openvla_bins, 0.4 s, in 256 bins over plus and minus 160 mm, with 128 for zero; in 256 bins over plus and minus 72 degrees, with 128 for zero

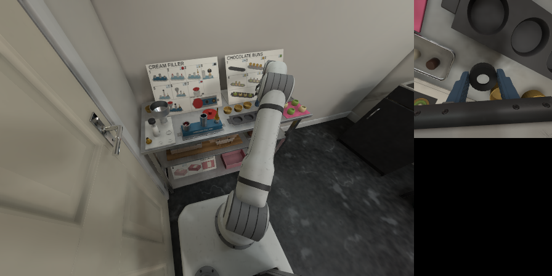R 343 -232 911, 0 64 77, -67 57 -48, 45. Camera 593, 0 -64 -77

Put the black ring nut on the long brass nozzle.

89 123 84 128 99 93 83
